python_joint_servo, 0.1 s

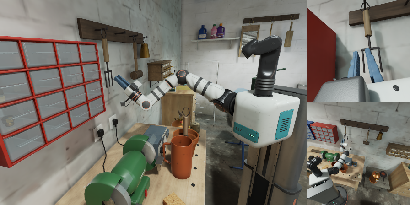R joints -40 128 85 -28 -84 146, 558 -451 486, 61 -41 68, -66 -74 15, 18. Torso joints 830. Camera 688 414 612, -35 -89 -30, -93 37 -4
arm.servo_j([-0.703, 2.232, 1.477, -0.496, -1.461, 2.547])
arm.gripper.move(0.018)
torso.move(0.830)

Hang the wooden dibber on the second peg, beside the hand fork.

arm.servo_j([-0.591, 2.158, 1.568, -0.628, -1.307, 2.407])
